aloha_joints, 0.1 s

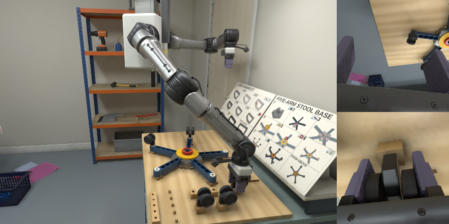R joints 51 43 -94 52 85 -50 -7, 502 -450 877, -4 -1 -100, -33 94 0, 50. L joints 83 36 -77 112 89 -100 75, 470 130 1311, 0 0 -100, 0 -100 0, 94. Torso joints 599. Base. Camera 368 -1220 1406, -19 94 -29, 98 20 1
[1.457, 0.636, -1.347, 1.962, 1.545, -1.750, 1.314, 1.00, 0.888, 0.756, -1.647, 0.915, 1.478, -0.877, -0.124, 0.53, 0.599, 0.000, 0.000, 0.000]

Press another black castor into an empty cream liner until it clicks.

[1.457, 0.635, -1.347, 1.962, 1.545, -1.750, 1.315, 1.00, 0.900, 0.776, -1.649, 0.954, 1.467, -0.888, -0.104, 0.42, 0.599, 0.000, 0.000, 0.000]
